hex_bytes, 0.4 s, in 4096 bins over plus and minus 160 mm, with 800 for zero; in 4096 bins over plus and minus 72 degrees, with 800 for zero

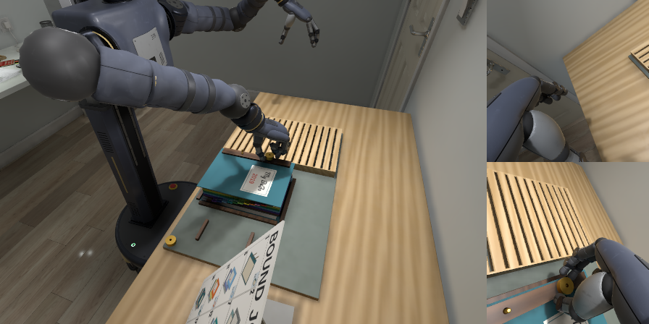R 63 483 588, 0 100 0, 91 0 41, 27, tips 15 26 124, 24 68 126, 7 68 126, -10 40 66, -22 40 59. L 190 329 1038, 0 100 0, -96 0 29, 96, tips 15 12 123, 21 -106 124, 4 -106 125, -12 -107 122, -28 -104 102. Base. Camera 578, -1 65 76, 100 2 0

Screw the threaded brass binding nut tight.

7F67FC7F9805800586B8D800800800800800800800800800800800800800800800800800800800800800000800800800800800800800800800800800800800800800800800800
